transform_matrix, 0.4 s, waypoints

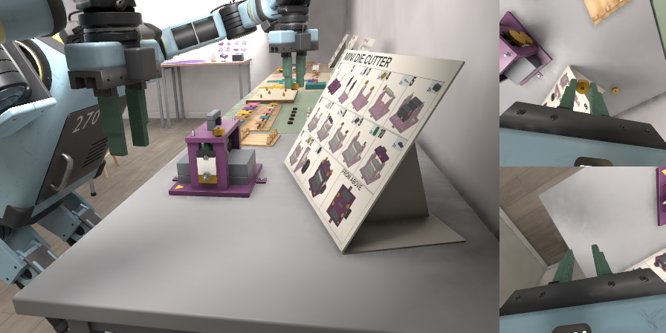R 369 -355 187, 0 0 -100, 20 98 0, 34. L 546 156 192, 0 1 -100, 76 65 1, 24. Base. Camera 607 -793 311, -18 93 -33, 98 17 -4
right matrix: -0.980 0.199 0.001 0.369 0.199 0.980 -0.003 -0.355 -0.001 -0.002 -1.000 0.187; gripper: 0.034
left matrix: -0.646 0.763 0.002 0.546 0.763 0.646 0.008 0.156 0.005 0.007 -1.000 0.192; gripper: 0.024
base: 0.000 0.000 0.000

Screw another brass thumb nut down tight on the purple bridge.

right matrix: -0.980 0.199 0.001 0.369 0.199 0.980 -0.002 -0.355 -0.002 -0.002 -1.000 0.188
left matrix: -0.975 0.224 -0.004 0.483 0.224 0.975 0.004 0.074 0.005 0.004 -1.000 0.199; gripper: 0.012
